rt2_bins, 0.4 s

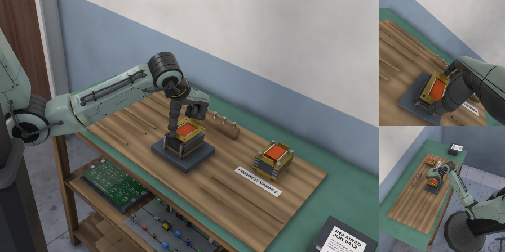R 205 -500 120, 0 0 -100, 65 -76 0, 61, tips 20 2 149, 19 111 150, 8 53 76, -14 51 67. Base. Camera -632 -324 744, 79 -18 -59, -16 -98 9

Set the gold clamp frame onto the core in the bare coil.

0 128 128 120 127 129 128 155 128 128 128 128 128 128 128 128 128 128 128 128 128 128 128
